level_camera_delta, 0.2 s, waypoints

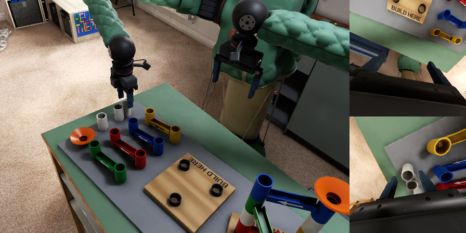R -142 653 822, 0 100 1, 60 0 -80, 58. L 203 467 681, 0 100 0, -79 0 61, 110. Camera 742, 4 66 75, 100 -6 0

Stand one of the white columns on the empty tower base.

R500526500499500501500 L500500500500500500500
